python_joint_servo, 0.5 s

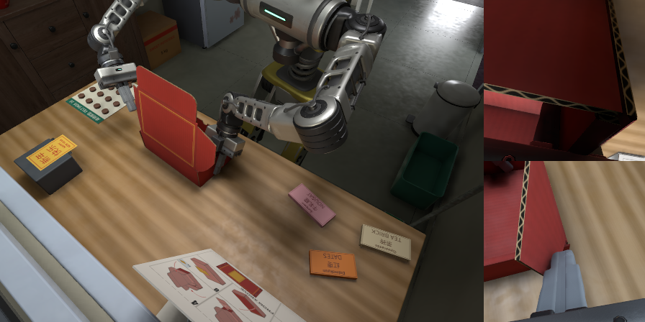R joints 85 59 -98 90 -49 51 -87, 501 -191 137, 15 72 -68, 97 4 25, 0. L joints 87 24 -118 117 43 -77 117, 414 83 24, 50 8 -86, -17 99 0, 9. Torso joints 382. Base. Camera 687 497 699, -41 -45 -79, -74 67 1
right.servo_j([1.488, 1.035, -1.705, 1.567, -0.852, 0.894, -1.524])
right.gripper.move(0.000)
left.servo_j([1.513, 0.414, -2.067, 2.045, 0.751, -1.347, 2.049])
left.gripper.move(0.009)
torso.move(0.382)
base.move(0.000, 0.000, 0.000)

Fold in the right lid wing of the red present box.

right.servo_j([1.611, 1.172, -1.956, 2.007, -1.375, 0.370, -1.002])
left.servo_j([1.499, 0.404, -2.076, 2.033, 0.727, -1.361, 2.077])
left.gripper.move(0.000)
